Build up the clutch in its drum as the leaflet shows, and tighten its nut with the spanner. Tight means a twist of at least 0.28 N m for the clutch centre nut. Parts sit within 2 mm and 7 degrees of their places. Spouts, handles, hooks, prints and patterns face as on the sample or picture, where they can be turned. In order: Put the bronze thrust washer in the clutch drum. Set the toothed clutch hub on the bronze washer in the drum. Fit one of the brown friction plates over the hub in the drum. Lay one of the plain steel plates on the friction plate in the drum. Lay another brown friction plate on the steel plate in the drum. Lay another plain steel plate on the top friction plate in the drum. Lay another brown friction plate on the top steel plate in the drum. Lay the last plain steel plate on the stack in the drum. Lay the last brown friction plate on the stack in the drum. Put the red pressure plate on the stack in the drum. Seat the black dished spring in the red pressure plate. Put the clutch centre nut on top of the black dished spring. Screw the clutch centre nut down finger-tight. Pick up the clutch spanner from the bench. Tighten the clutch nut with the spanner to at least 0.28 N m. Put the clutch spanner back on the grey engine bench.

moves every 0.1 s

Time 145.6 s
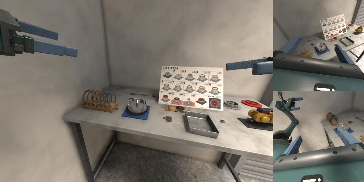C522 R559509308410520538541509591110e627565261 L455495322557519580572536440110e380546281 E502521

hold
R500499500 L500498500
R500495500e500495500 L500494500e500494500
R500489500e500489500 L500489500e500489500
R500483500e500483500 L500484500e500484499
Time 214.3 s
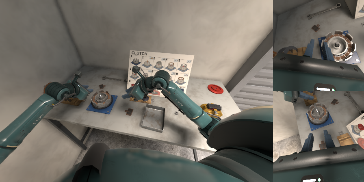C544 R485595341429564528537500593033e579600295 L428604364510565575576543452027e393584254 E481544

L492498503493507517500
L490499503493507517500
L488501504493507517500
L487502504492507517500
L487503505492507517500
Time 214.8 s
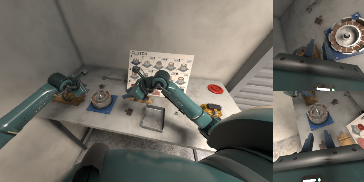C544 R485595341429564528537500593033e579600295 L422604366497576565553556437027e393576262 E481544

L487502505493507517500
L486503505493507517500
L485503505493507517500
L486503505492507517500
L486502505492507517500
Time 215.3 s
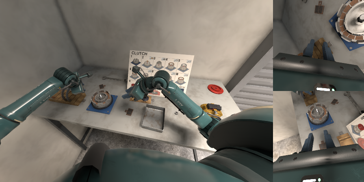C544 R485595341429564528537500593033e579600295 L415605369481580556526559424027e395570269 E481544

L486501505493507517500
L486502505493507517500
L486502505493508517500
L485502505493507517500
L486501506493507517500
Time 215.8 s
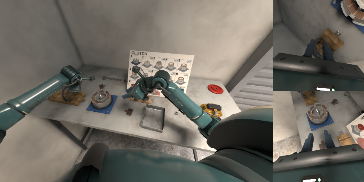C544 R485595341429564528537500593033e579600295 L407606371463578550498553415027e398565274 E481544

L486501506493507517500
L489500505494506514500
L492501502496504510500
L496500501498502505500
hold
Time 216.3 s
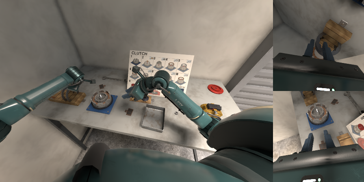C544 R485595341429564528537500593033e579600295 L403607373453574547482544412027e401562277 E481544

hold
hold
L499504501
L497508503
L493513507
L489516509500500499500
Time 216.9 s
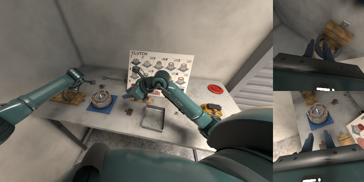C544 R485595341429564528537500593033e579600295 L401610375453574547482544412027e403563278 E481544

L489516509
L490513508e506497505
L492508506
L493505504
L497503502
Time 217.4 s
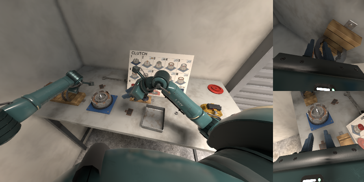C544 R485595341429564528537500593033e579600295 L397616378453575547483544412027e406563280 E481544

hold
hold
L499500500500500500473
L499500500
hold
hold
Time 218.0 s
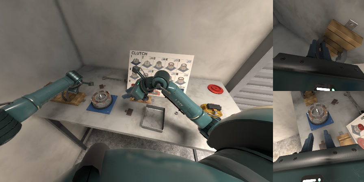C544 R485595341429564528537500593033e579600295 L396616378453575547483544412015e406563280 E481544

hold
hold
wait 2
L500495500
L500488500
L500477500500500499500
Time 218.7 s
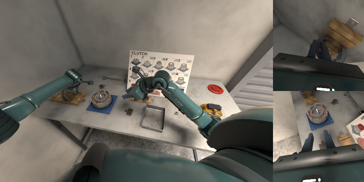C544 R485595341429564528537500593033e579600295 L396613378453575547483544412014e405562280 E481544

L500471500500499498500
L501469500499498492500
L503472500499497486500
L505475499500497482500
L508479498500497481500
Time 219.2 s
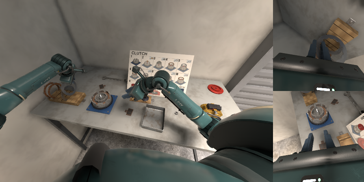C544 R485595341429564528537500593033e579600295 L398598378468584545496546411014e402555280 E481544

L513484498499497481500
L518489497499497482500
L524494495499497481500
L527497494499497481500
L529499494500497481500
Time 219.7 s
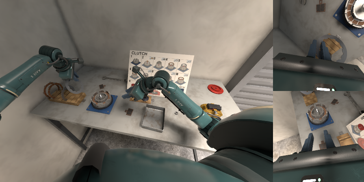C544 R485595341429564528537500593033e579600295 L409594376496590543516543411014e400554279 E481544

L530499494500497481500
L529498494499497481500
L529499494499497481500
L528500495499497481500
L526503495500497481500
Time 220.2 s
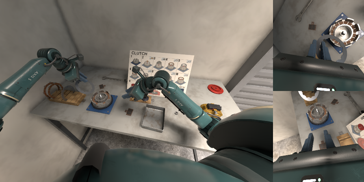C544 R485595341429564528537500593033e579600295 L424593373524587542534533412014e399559277 E481544

L523504496500497482500
L521507496499497481500
L518509496499497481500
L516511497500496481500
L513513498500496482500
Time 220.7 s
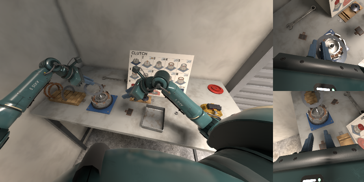C544 R485595341429564528537500593033e579600295 L434598371549575544548518414014e399568273 E481544

L512515498500497481500
L509518499499497481500
L506519500499497482500
L504516500500498485500
L503512500500498490500
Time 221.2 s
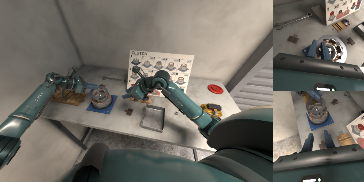C544 R485595341429564528537500593033e579600295 L438606370568558546555502417014e403577270 E481544

L501507500500499495500
hold
hold
hold
L501503500500502499500
L502507500500504498500
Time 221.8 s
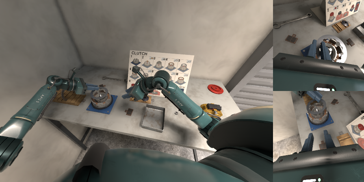C544 R485595341429564528537500593033e579600295 L438608371569556546555500417014e404579270 E481544

L502511500
L501513500
L500514499
L500512499
L500507500
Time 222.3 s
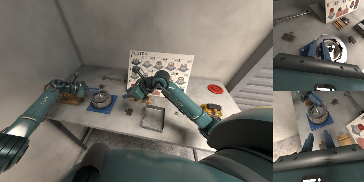C544 R485595341429564528537500593033e579600295 L438614370571555544553499415014e406580271 E481544

L500502501500500500510
hold
L500500500
hold
hold
hold
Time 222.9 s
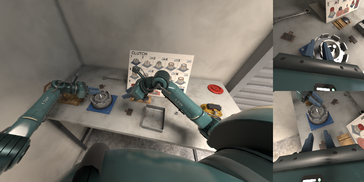C544 R485595341429564528537500593033e579600295 L439615370571555544553499415024e407580272 E481544

L500494500500500501500
L499488500501500502503
L494482501504499507500
L487479501506498511500e486498491
L476481500507497515500
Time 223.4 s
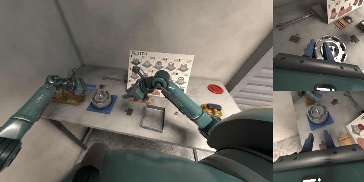C544 R485595341429564528537500593033e579600295 L435607371564560549554511416027e403579270 E481544

L467486499508497516500
L462489499509498516500
L461489499509498516500
L461489499509497517500
L461489499508497517500
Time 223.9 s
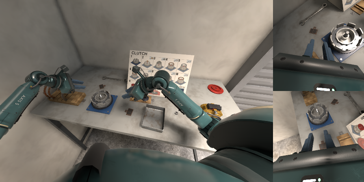C544 R485595341429564528537500593033e579600295 L415601370542567562550539423027e393575263 E481544

L461489499508497516500
L460487500509498516500
L460487499509498517500
L460487499509497517500
L461488499508497517500
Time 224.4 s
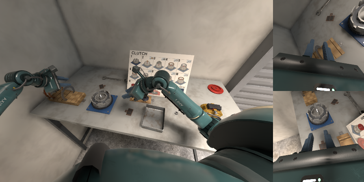C544 R485595341429564528537500593033e579600295 L394595370519565574538564434027e385571256 E481544

L461488499508497516500
L463489499509497516500
L465492499509497517500
L469498499508498517500
L472502500509497517500
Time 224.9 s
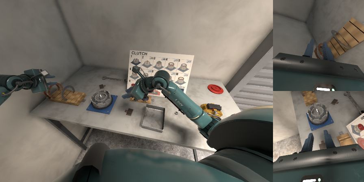C544 R485595341429564528537500593033e579600295 L376591370497555583519582446027e381570250 E481544

L477509500509497516500
L483515500509497516500
L488520500508497516500
L493522500508498515500
L496520500506498512500
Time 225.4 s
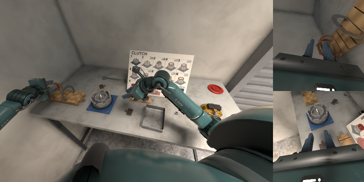C544 R485595341429564528537500593033e579600295 L369600370479539590497592460027e383577245 E481544

L497514500504499508500
L499507501
L499503500
hold
hold
L499500504
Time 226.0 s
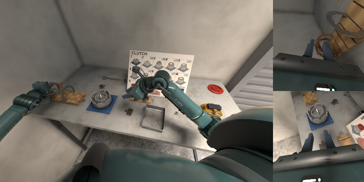C544 R485595341429564528537500593033e579600295 L369603370477535591492592462027e385581245 E481544

L498502508
L496504514
L494507518
L493506519501500500500
L494506515
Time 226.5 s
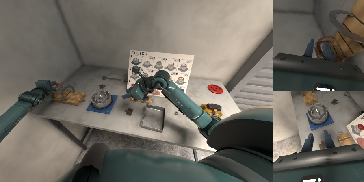C544 R485595341429564528537500593033e579600295 L366605377477535591493592462027e388579253 E481544

L494504510
L495502507
L497501504
hold
hold
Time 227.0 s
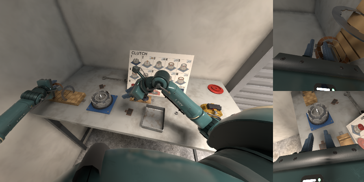C544 R485595341429564528537500593033e579600295 L364606381477535591493593463027e389577257 E481544

L500500500500500500473
hold
hold
hold
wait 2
L500494500
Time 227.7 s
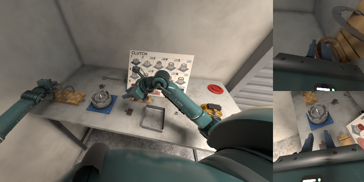C544 R485595341429564528537500593033e579600295 L364606381477535591493593463017e390577257 E481544

L500487500
L500476500
L500467500500499498500
L500459500500498492500
L501455499500497485500
